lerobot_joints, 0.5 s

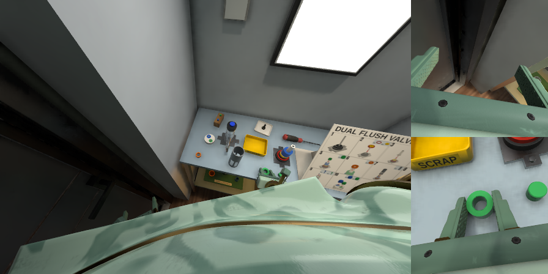R joints -33 40 -28 113 -28 -65 -65, 243 -345 22, 69 -33 -65, -43 -90 0, 35. L joints -43 19 -23 113 -52 -48 -83, 211 242 24, 76 20 -61, 25 -97 0, 110. Torso joints 497. Base. Camera 92 -15 671, 53 -11 -84, -21 -98 0
{"right_j1.pos": -33.4, "right_j2.pos": 39.9, "right_j3.pos": -27.9, "right_j4.pos": 113.1, "right_j5.pos": -27.5, "right_j6.pos": -65.1, "right_j7.pos": -64.6, "right_grip.pos": 32, "left_j1.pos": -43.0, "left_j2.pos": 18.8, "left_j3.pos": -23.4, "left_j4.pos": 113.1, "left_j5.pos": -51.6, "left_j6.pos": -48.0, "left_j7.pos": -83.0, "left_grip.pos": 100, "t1.pos": 497.1, "forward.pos": 0.0, "left.pos": 0.0, "turn_left.pos": 0.0}

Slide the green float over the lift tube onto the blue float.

{"right_j1.pos": -33.5, "right_j2.pos": 38.0, "right_j3.pos": -17.0, "right_j4.pos": 123.5, "right_j5.pos": -10.3, "right_j6.pos": -79.0, "right_j7.pos": -69.4, "right_grip.pos": 27, "left_j1.pos": -43.0, "left_j2.pos": 18.7, "left_j3.pos": -23.4, "left_j4.pos": 113.1, "left_j5.pos": -51.7, "left_j6.pos": -48.0, "left_j7.pos": -83.0, "left_grip.pos": 100, "t1.pos": 497.1, "forward.pos": 0.1, "left.pos": -0.1, "turn_left.pos": 0.0}
